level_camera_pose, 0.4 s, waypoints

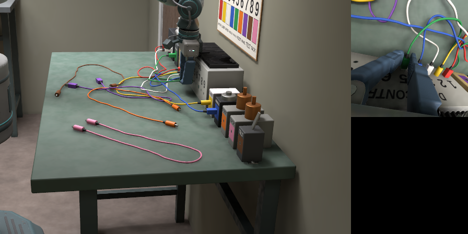R 49 478 1573, -3 99 14, -19 -14 97, 15. Base. Camera 520, 1 36 93, 100 -4 0
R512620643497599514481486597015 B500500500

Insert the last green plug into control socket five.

R515619644497599514481486597000
